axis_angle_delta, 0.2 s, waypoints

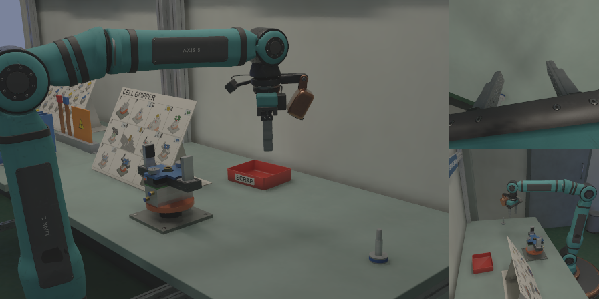R 536 -129 229, 0 -1 -100, 69 73 -1, 70. Camera -416 -1111 584, 62 74 -26, 76 -65 -4

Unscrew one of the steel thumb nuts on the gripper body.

position: -2.3 7.3 0.8; rotation: 0.02 -0.01 -1.00 23.0
